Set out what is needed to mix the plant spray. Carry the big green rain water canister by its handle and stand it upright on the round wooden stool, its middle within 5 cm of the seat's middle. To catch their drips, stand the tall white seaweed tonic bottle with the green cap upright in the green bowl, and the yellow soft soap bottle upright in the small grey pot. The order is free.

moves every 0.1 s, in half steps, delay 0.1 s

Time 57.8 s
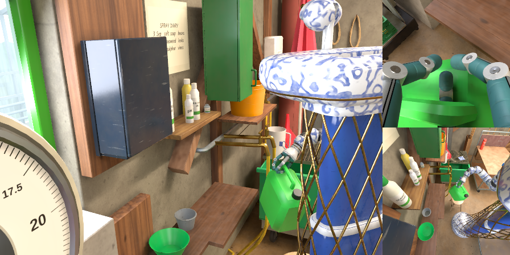C516 R605689660427562470509552585013t500485647i512507647m487507647e706671646

hold
hold
Rm505497497
hold
hold
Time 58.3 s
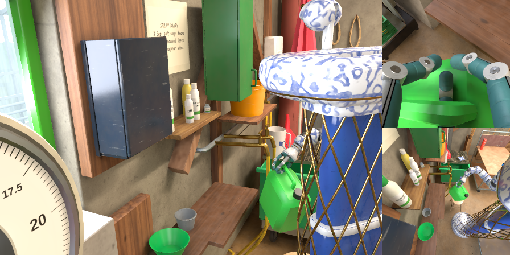C516 R605689660427562470509552585013t500485647i512507647m488507646e706671646

Rm504497498
hold
Rm503497499
hold
hold
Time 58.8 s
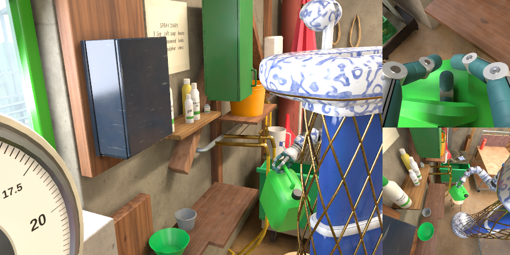C516 R605689660427562470509552585013t500485647i512507647m488507646e706671646

hold
hold
hold
hold
hold
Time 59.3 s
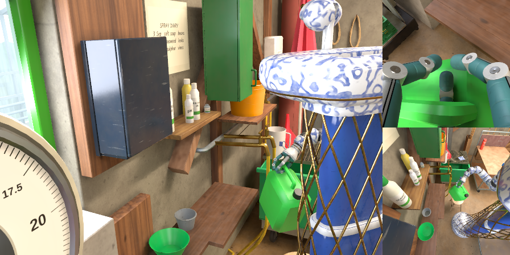C516 R605689660427562470509552585013t500485647i512507647m488507646e706671646

Rm503496499
hold
hold
hold
hold
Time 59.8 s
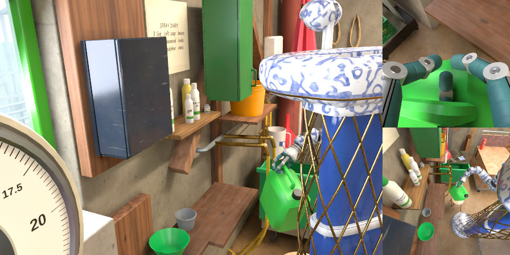C516 R605689660427562470509552585014t500485647i512507647m487507647e706671646

hold
hold
Rm505497498
hold
hold
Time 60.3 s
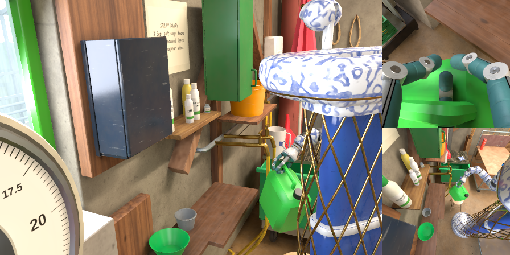C516 R605689660427562470509552585014t500485647i512507647m486507647e706671646

hold
hold
hold
hold
Rm505496497
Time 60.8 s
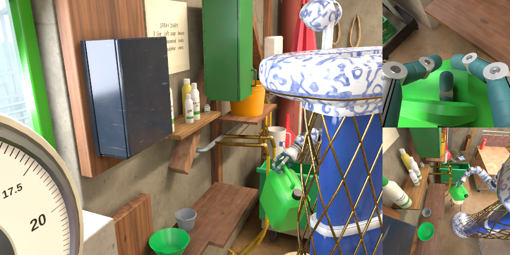C516 R605689660427562470509552585014t500485647i512507647m487508647e706671646

hold
hold
hold
hold
hold
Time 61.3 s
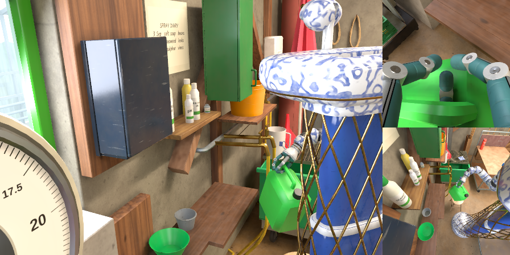C516 R605689660427562470509552585013t500485647i512507647m488507646e706671646

Rm503497499
hold
hold
R504502496
R508510494500502498500
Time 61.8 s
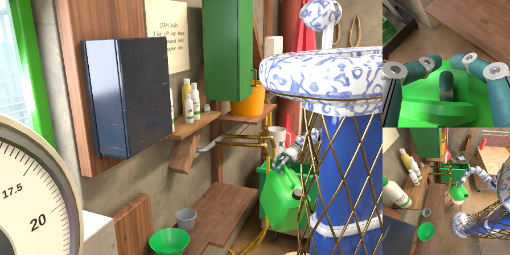C516 R605689660427562470509552585013t500485647i512507647m488507646e706671646

R514518491500504498500
R520526489
R526534487500506496500
R531544485500508496500
R537552485500510496500m503497499
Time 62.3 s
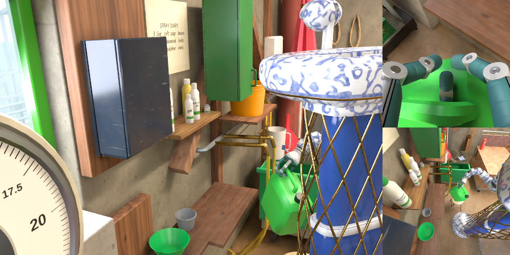C516 R609695659426562472512552585013t500485647i512507647m488507646e708673640

R541560482502510498500
R547568484502512498500
R551576484500514498500e525520411
R556582490500516496500
R554586496500518496500
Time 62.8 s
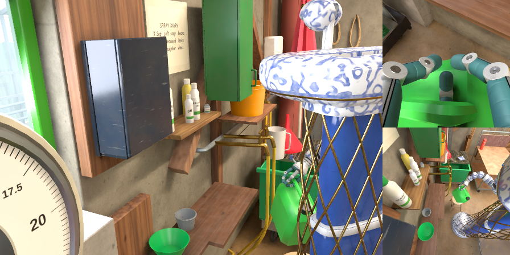C516 R619710656424561479519552583013t500485647i512507647m487508647e714676623

R552588506502520496500
R551590518502522496500
R549588528502522496500m504496498
R547588528502522494500e507524470
R543588532502524494500e501530472
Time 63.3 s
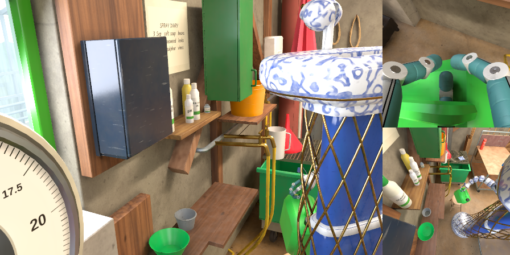C516 R630730660422561490531552579013t500485647i512507647m487507647e718682610

R541588534502524496500
R537588535502524496500
R535590533502524496500
R529586527502522494500
R525580521500518494500
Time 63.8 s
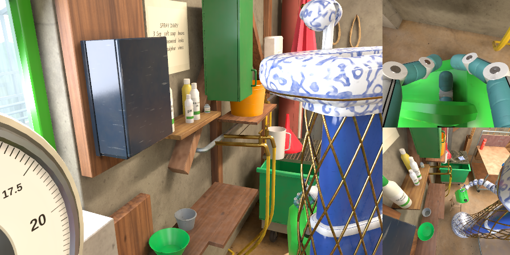C516 R639751668421562504545552573013t500485647i512507647m487507647e717690604

R517570515500514494500m505497498
R512564512500510496500e484530497
R504554506
R502546500500504496500
R500536500
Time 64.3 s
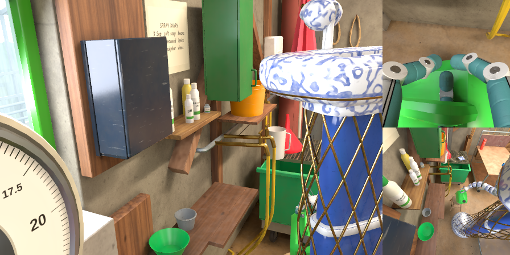C516 R642766671422562511551552569013t500485647i512507647m487508647e714698603

R500524498
R500512500
hold
R500498498m504496498
hold
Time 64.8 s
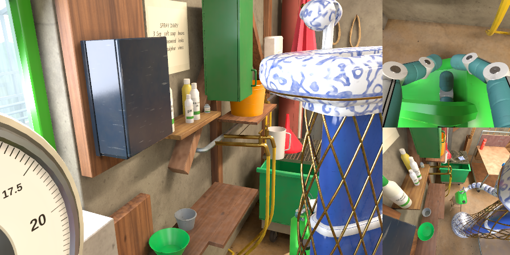C516 R642771671423563511552551569013t500485647i512507647m487508647e713701603

hold
hold
hold
hold
hold
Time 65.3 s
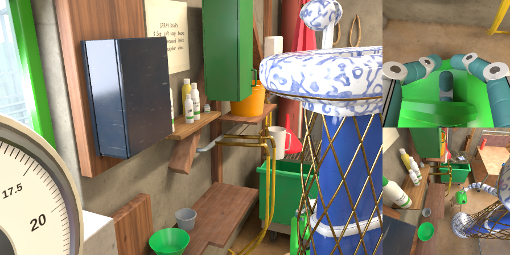C516 R642771671423563511552551569013t500485647i512507647m487507647e713701603

R500498500
R500502500
R500508500
R500510498
R500512498
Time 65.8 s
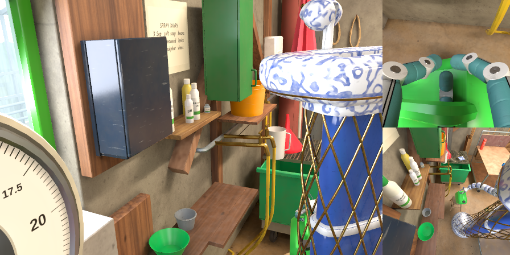C516 R642772671423563511552551569013t500485647i512507647m487507647e712702604

R500510498
R500510500
R500512498
R500514498
R498514498m500499500
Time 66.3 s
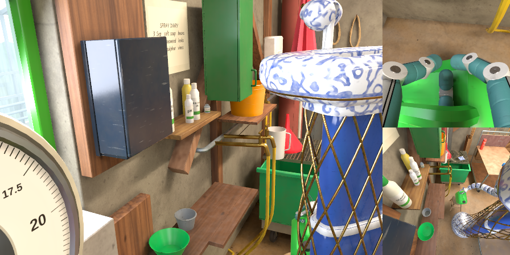C516 R642775671423563511552551568011t500485647i512507647m490505645e712703604

R498512500
R496512500m499500501
R498512498m498501501
R498514498m497501501
R498510498m497502501
